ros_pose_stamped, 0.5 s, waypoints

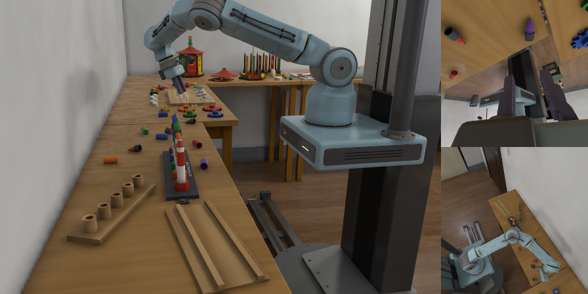R 506 -293 135, -38 14 -92, -37 -93 1, 33. Base. Camera 595 1098 361, -16 -94 -30, -99 17 0
pose: {position: {x: 0.5055, y: -0.2934, z: 0.1355}, orientation: {x: -0.961, y: 0.184, z: 0.202, w: 0.035}}
gripper: {position: 0.0331}
base: {forward: 0.0000, left: 0.0000, turn_left: 0.000}

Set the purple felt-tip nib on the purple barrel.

pose: {position: {x: 0.4756, y: -0.3091, z: 0.0402}, orientation: {x: -0.944, y: 0.218, z: 0.242, w: 0.054}}
base: {forward: 0.0000, left: -0.0001, turn_left: 0.000}
